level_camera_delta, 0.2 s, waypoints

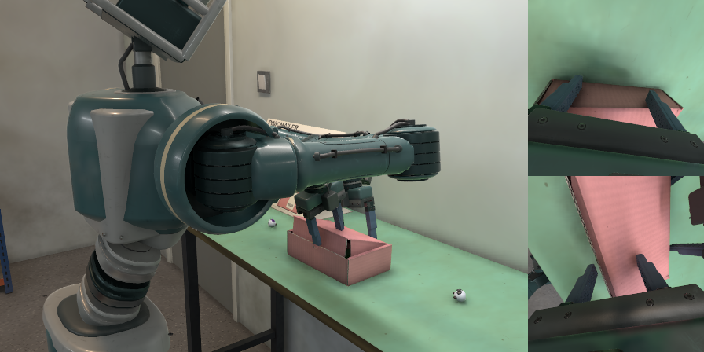R 146 409 1053, 23 96 17, 79 -29 54, 63. L 233 454 1157, 14 97 -20, 56 -24 -79, 100. Base. Camera 504, 0 25 97, 100 1 0

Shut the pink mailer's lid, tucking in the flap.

R499513499498500504499 L500500500 B500500500
